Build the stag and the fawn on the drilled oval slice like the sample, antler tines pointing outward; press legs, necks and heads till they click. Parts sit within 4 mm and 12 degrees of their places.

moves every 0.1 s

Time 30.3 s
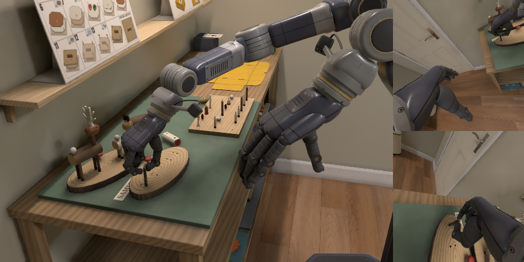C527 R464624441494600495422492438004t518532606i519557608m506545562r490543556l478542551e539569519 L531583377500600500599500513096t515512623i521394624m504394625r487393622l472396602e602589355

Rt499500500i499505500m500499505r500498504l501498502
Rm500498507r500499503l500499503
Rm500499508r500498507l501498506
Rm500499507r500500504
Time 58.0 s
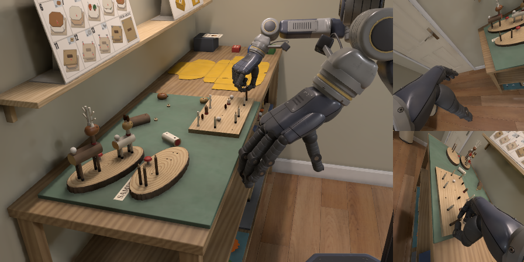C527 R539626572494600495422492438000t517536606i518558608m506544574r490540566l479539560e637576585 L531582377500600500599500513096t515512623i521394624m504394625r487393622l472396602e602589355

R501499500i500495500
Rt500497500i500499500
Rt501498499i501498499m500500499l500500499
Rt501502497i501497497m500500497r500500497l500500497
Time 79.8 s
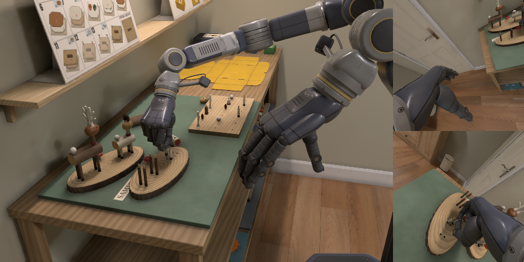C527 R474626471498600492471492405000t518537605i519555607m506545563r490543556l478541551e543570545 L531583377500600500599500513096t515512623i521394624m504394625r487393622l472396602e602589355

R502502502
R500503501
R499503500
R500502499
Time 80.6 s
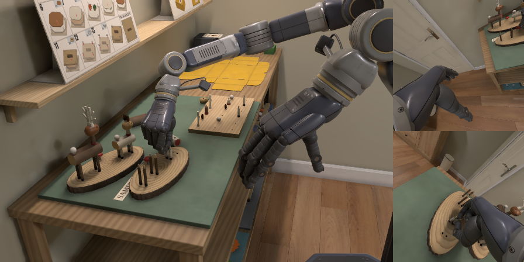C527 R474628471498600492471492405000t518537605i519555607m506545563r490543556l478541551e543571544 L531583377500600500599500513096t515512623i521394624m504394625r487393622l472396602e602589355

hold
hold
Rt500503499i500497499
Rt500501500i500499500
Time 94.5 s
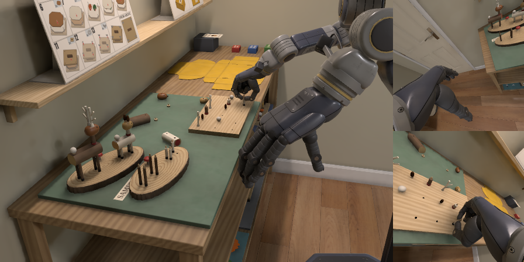C527 R536630561493600505420492559000t517536606i519555608m507543574r490540566l478539560e628580586 L531583377500600500599500513096t515512623i521394624m504394625r487393622l472396602e602589355

Rt501502498i501497497m500500497r500500497l501500497
hold
R501496500t501504498i501497499m500500497r500500497
R501490500t500504499m500500497r500500497l500500498
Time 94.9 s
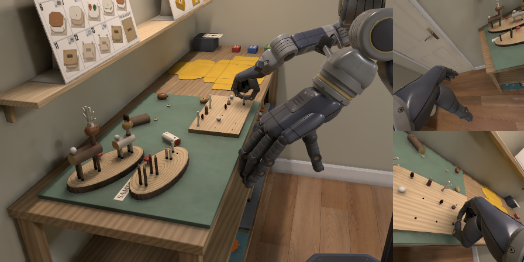C527 R536629561493600505420492559000t518536605i519554607m507543571r490540563l479539557e628580586 L531583377500600500599500513096t515512623i521394624m504394625r487393622l472396602e602589355

R500484498500501500500m500500497l500500498
R498479495500502500500i500497499m500500497r500500497l500500498
R494479489500503499500i500496499m500500497r500500497l501501498
R489483481500505500500t501502499i500497499m500500497l501501498e460508501
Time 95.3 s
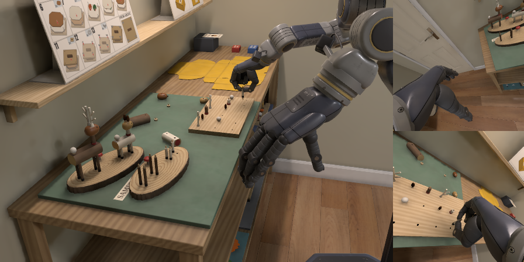C527 R534620557494600505422492562000t518536606i519554608m507543567r490540559l479540554e622580587 L531582377500600500599500513096t515512623i521394624m504394625r487393622l472396602e602589355

R483490473500507500500i500498499m500501498r500501499l500501498e447513496
R479495467500508500500r500502500e437517487
R476498462500510500500t500502499m500501500l500500501e432518478
R474499459500511500500m500500501e431516470
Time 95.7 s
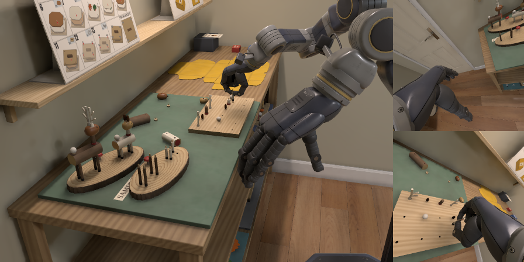C527 R525618545495600505430492571000t518536606i519555608m507544566r490542559l479541553e595586583 L531583377500600500599500513096t515512623i521394624m504394625r487393622l472396602e602589355

R475500459500511500500e437511465
R478500461500511500500t500503499e446506464
R478500463500510500500i500497499l500500499e443479473
R476500461500510500500t501504498m500500499r499500499e436454477
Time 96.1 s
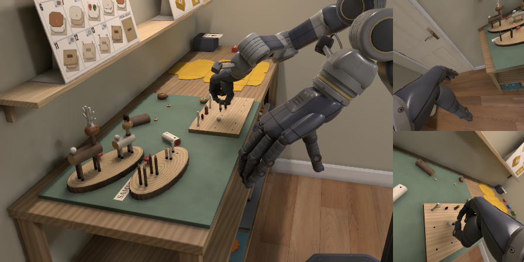C527 R514619527496600506443493582000t518536606i519555608m507544566r490542559l479541554e568586569 L531583377500600500599500513096t515512623i521394624m504394625r487393622l472396602e602589355

R474499460500512501500i501496498m500501498r499500498l500501498e440452468
R474499458500513501500r500501498e451464456
R475499457500513500500t500505498m500501498r500501498e461472450
R475499457499512500500l500500499e468472447
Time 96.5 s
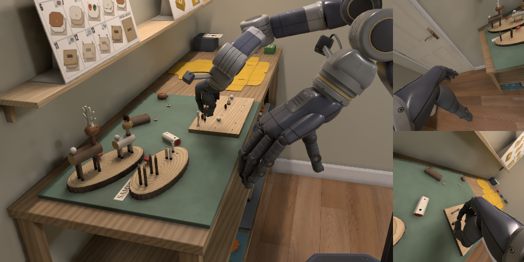C527 R500619507498600508462492592000t518537606i519554608m507545564r490543557l478542552e545569551 L531583377500600500599500513096t515512623i521394624m504394625r487393622l472396602e602589355

R474499458499511500500e475471446
R474499459499511500500e481474441
R474499460500511501500e490485440
R475501463500509501500e497495440
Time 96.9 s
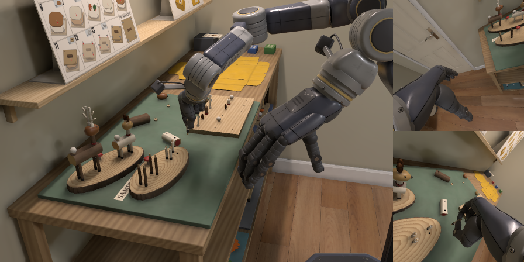C527 R488619488499600508479492597000t517537606i519554608m507545563r490543556l478541551e536558526 L531583377500600500599500513096t515512623i521394624m504394625r487393622l472396602e602589355

R479504468499507501500
R486510478499506501500
R492515489500504501500
R497514497
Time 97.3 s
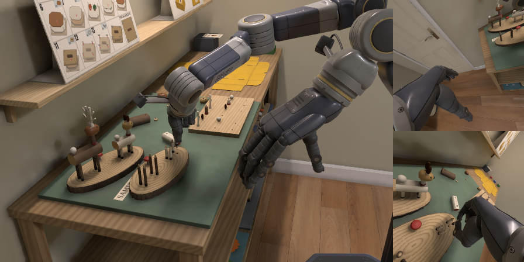C527 R482623479499600508486492599000t517537606i519554608m507545563r490543556l478541551e538560506 L531583377500600500599500513096t515512623i521394624m504394625r487393622l472396602e602589355

R500510501
R501505502
R501501501
R501499501500500500500
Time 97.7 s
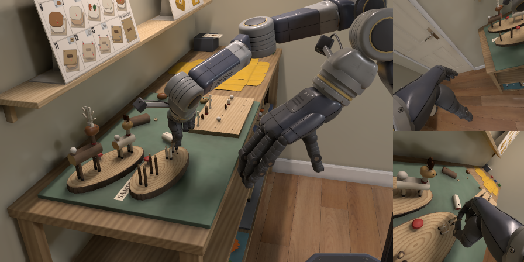C527 R482626479499600508486492599000t517537606i519554608m507545563r490543556l478541551e539561504 L531583377500600500599500513096t515512623i521394624m504394625r487393622l472396602e602589355

hold
hold
hold
hold
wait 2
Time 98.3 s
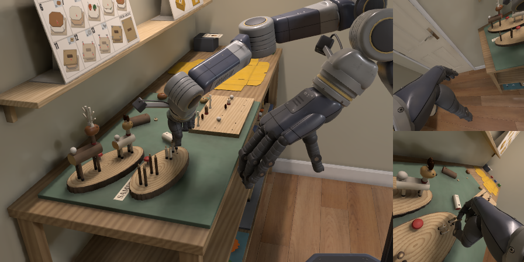C527 R482626479499600508486492599000t517537606i519554608m507545563r490543556l478541551e539561504 L531583377500600500599500513096t515512623i521394624m504394625r487393622l472396602e602589355

R502500502
hold
hold
R501499501
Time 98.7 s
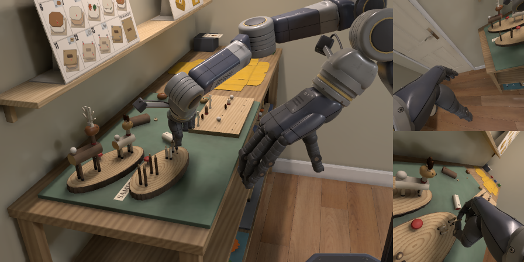C527 R482626480499600508486492599000t517537606i519554608m507545563r490543556l478541551e539561505 L531583377500600500599500513096t515512623i521394624m504394625r487393622l472396602e602589355

R501500499
R501501498
R502502500
R503503502t502504498m500500499
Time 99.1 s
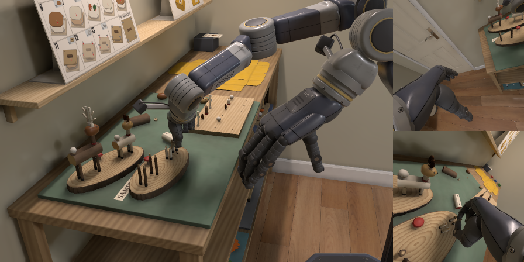C527 R482627479499600508486492599000t517537606i519554608m507545563r490543556l478541551e539562504 L531583377500600500599500513096t515512623i521394624m504394625r487393622l472396602e602589355

R502503504
R502503503
R501503501
R501503500
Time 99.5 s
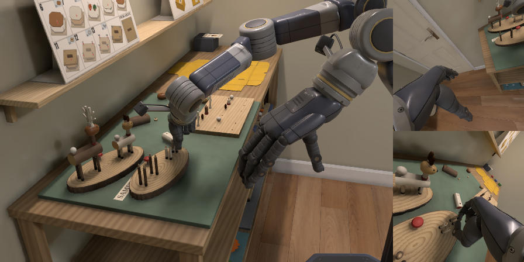C527 R482628480499600508486492599000t519537606i519554608m507545563r490543556l478541551e539563504 L531583377500600500599500513096t515512623i521394624m504394625r487393622l472396602e602589355

hold
hold
hold
Rt500502499i500498499
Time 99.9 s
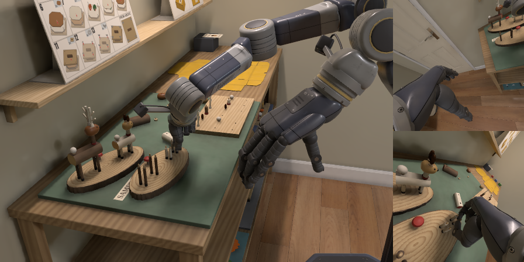C527 R482628479499600508486492599000t519537606i519554608m507545563r490543556l478541551e539563504 L531583377500600500599500513096t515512623i521394624m504394625r487393622l472396602e602589355

Rt500501500i500499500
Rt500498500i500502500
Rt500497500i500503500
Rt500496500i500504499
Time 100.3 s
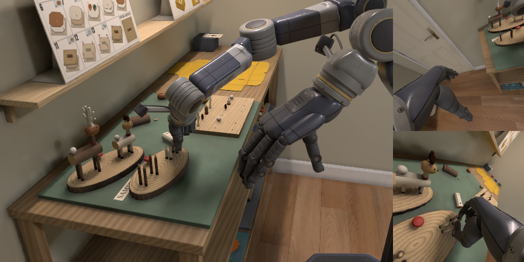C527 R482628479499600508486492599002t519534606i519557608m507545563r490543556l478541551e539563504 L531583377500600500599500513096t515512623i521394624m504394625r487393622l472396602e602589355

Ri500503500
Rt499500500i499504500m500499505r500499502l500499501
Rm500498507r500498506l501498505
Rt499501500m500499508r500499505l501499504
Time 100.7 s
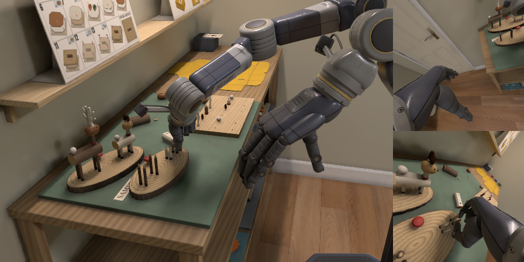C527 R482628479499600508486492599004t518533606i518561608m507543568r490541560l478540554e539563504 L531583377500600500599500513096t515512623i521394624m504394625r487393622l472396602e602589355

Rm499500506r500499503
R501497501m499500505r500500502l500500502
R501493501m500500502r500500502
R501489501t500499500m500500502r500500502
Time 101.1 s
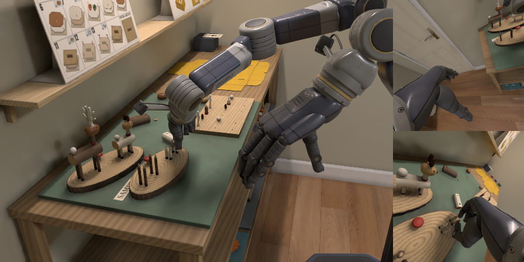C527 R482627479499600508486492599004t517533606i518562608m506543573r490541563l478540557e539562504 L531583377500600500599500513096t515512623i521394624m504394625r487393622l472396602e602589355

R501486501r500500502l500500502
R501485502r500500502
R502486501
R502491501r500499501l501500501
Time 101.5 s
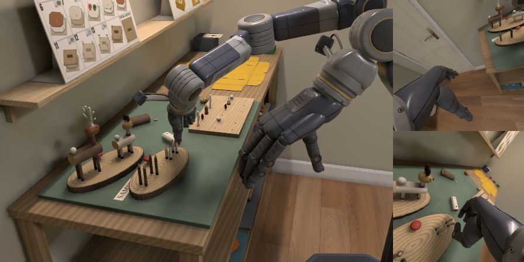C527 R482621479499600508486492599005t517533606i518562608m506543574r490541565l478540558e538560506 L531583377500600500599500513096t515512623i521394624m504394625r487393622l472396602e602589355

R501496501r500499501
hold
Rl500500501
hold
Rt500499502i500501502m500500501
Rt501493509i499510511m499501512
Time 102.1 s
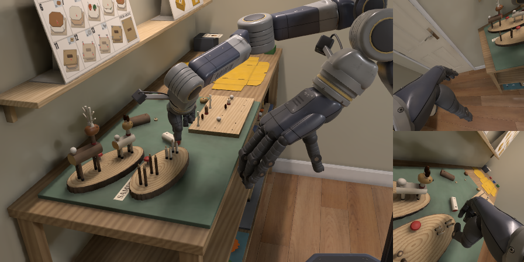C527 R482620479499600508486492599006t517532607i518563609m506543575r490540566l478539560e538559506 L531583377500600500599500513096t515512623i521394624m504394625r487393622l472396602e602589355

Rt501480517i501525517m499513533
Rt499465516i504537514m498544547
Rt498466508i503531505m500558537
Rt498476501i505517499m501544517
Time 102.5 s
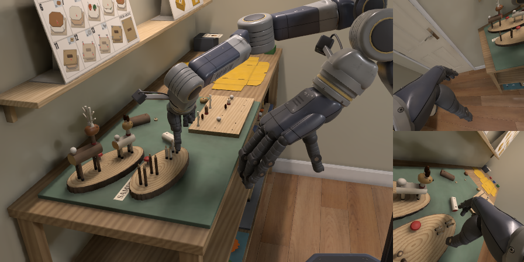C527 R482620479499600508486492599085t517496625i520602625m505590625r490540566l478539560e538559506 L531583377500600500599500513096t515512623i521394624m504394625r487393622l472396602e602589355

Rt498488498i503506498m502525502
Ri503503499m501511500
hold
hold
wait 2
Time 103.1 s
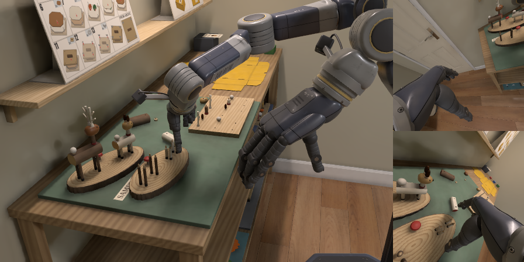C527 R482620479499600508486492599096t515488623i524603625m506607626r490540566l478539560e538559506 L531583377500600500599500513096t515512623i521394624m504394625r487393622l472396602e602589355

hold
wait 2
R501493501t500510501i500493500m500491499
R501487503500499500500i500489500m500488499
R499484509499495500500t500509501i500489500m500488500e495489516
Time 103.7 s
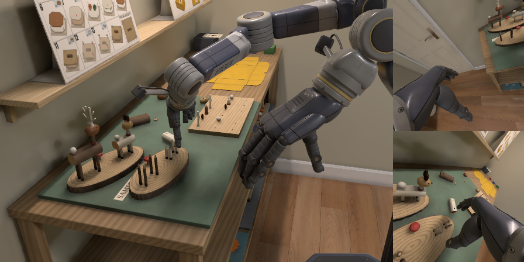C527 R482618480499600508486492599087t515496624i524596626m506599625r490540566l478539560e537558507 L531583377500600500599500513096t515512623i521394624m504394625r487393622l472396602e602589355

R497486517499491500500t500506500i500497499e494489528
R496491525498487499500m500498500e495493539
R495497529498484499500t500510501i500497500m500496500r500500499l501500499e497496543
R494500529498483499500t500505500m500498500r500501500l501500500
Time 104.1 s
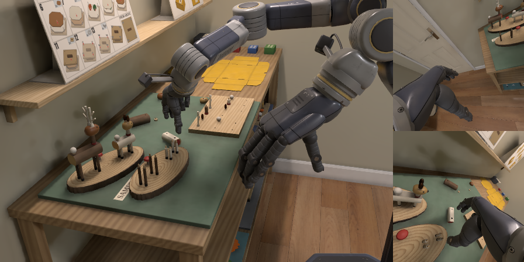C527 R480614491498600505464495593072t515504625i524591625m506592625r490540566l479539559e536554523 L531583377500600500599500513096t515512623i521394624m504394625r487393622l472396602e602589355

R494502527498483499500t500501500i500499500r500500501
R495506526498483500500t500497500r500500501
R496511524499484500500i500501500
R497517519499486499500
